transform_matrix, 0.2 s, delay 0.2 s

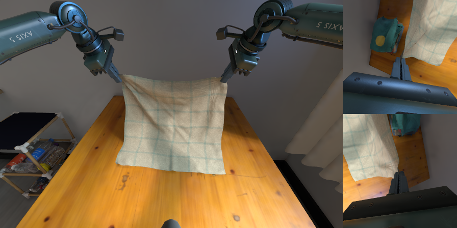R 597 -189 1028, 41 21 -89, 91 -8 40, 2. L 609 192 1024, 39 -25 -89, -92 -1 -40, 2. Base. Head 0 36. Camera 117 0 1222, 81 0 -59, 0 -100 0
right matrix: -0.013 0.911 0.413 0.597 0.974 -0.081 0.210 -0.189 0.224 0.405 -0.886 1.028; gripper: 0.002
left matrix: -0.085 -0.917 0.389 0.609 -0.969 -0.015 -0.245 0.192 0.231 -0.398 -0.888 1.024; gripper: 0.002
base: 0.000 0.000 0.000
head: -0.002 0.630

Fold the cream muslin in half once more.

right matrix: -0.015 0.897 0.441 0.634 0.973 -0.089 0.213 -0.190 0.230 0.432 -0.872 0.998; gripper: 0.003
left matrix: -0.091 -0.906 0.413 0.646 -0.970 -0.014 -0.245 0.190 0.228 -0.423 -0.877 0.995; gripper: 0.003
head: -0.002 0.628
